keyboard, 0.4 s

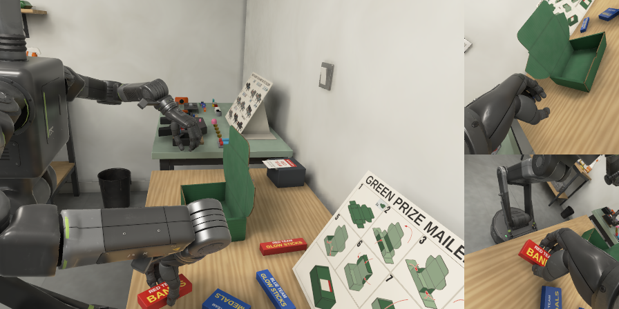R -113 483 509, 0 100 0, -68 0 73, 35, tips 16 23 124, 21 72 125, 4 72 125, -12 72 122, -27 70 109. L -142 383 1077, 14 99 -5, -91 14 39, 22, tips 15 -29 124, 21 -65 125, 4 -65 125, -12 -65 121, -28 -67 109. Base. Camera 1325, 1 35 94, 100 -4 0

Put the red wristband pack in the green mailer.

R> d16 r54 w66 e6 x15
